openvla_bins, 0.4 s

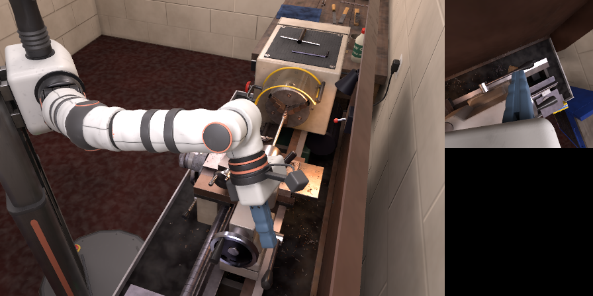R 78 155 629, 26 94 22, -45 32 -84, 0. Camera 873, 2 -76 -65

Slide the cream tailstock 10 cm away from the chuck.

123 64 168 147 122 124 0
